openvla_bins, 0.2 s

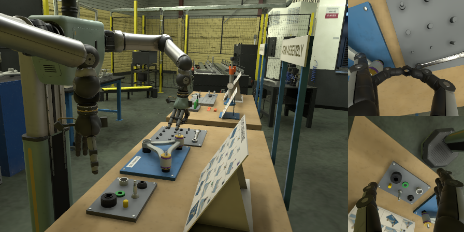R -264 135 872, -4 97 25, -47 -24 85, 126, tips 0 -75 145, 23 74 147, 0 74 147, -23 74 147. L 40 43 1460, -3 97 26, 53 -20 83, 14, tips 0 18 128, 23 -89 140, 0 -14 130, -23 -89 140. Base. Camera 499, 3 -97 -24

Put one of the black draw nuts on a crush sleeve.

128 128 128 128 128 128 255 128 128 128 128 128 128 128 128 128 128 128 128 126 126 108 130 63 111 0 128 128 128 128 128 128 128 128 128 128 128 128 128 128 128
